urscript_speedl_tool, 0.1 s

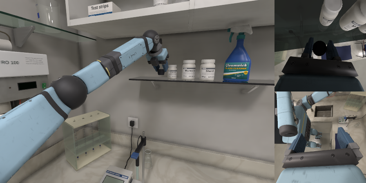R 281 -110 117, -83 53 17, 18 -2 98, 94. L 129 5 712, 41 72 56, 81 0 -59, 39. Camera 650, 0 18 98, 100 0 0

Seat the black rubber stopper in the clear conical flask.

speedl(in_tool([0.000, 0.000, 0.000, 0.00, 0.00, 0.00]), a=5) # right
rq_move(0) # right
speedl(in_tool([-0.092, -0.012, -0.126, 0.00, 0.00, 0.00]), a=5) # left
rq_move(176) # left
